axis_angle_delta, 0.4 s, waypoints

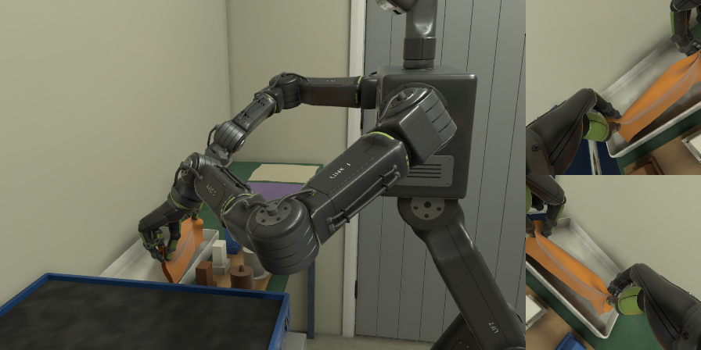R 546 -15 103, -1 0 -100, 98 22 -1, 1, tips 14 43 124, 22 60 125, 6 58 127, -10 43 56, -22 42 51. L 543 182 89, 0 -1 -100, -100 7 0, 0, tips 14 -40 124, 25 -51 126, 7 -49 125, -10 -43 56, -22 -42 51. Base. Camera 150 1059 532, 19 -94 -28, -98 -19 -2

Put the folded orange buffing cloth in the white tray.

right position: 2.7 -0.1 -1.9; rotation: -0.30 0.85 0.43 1.1; gripper: 0.0; thumb: 0.6 3.6 -2.1; index: -0.2 -1.8 -0.7; middle: -0.1 -2.3 -1.3; ring: 0.0 0.0 0.0; little: 0.1 -0.1 0.1
left position: 1.6 -0.2 -1.9; rotation: 0.15 0.97 0.18 2.8; thumb: 0.6 -3.7 -2.1; index: -0.7 2.1 -1.0; middle: -0.3 1.9 -1.3; ring: 0.0 0.0 0.0; little: 0.0 0.0 0.0
base: 0.0 0.0 0.0
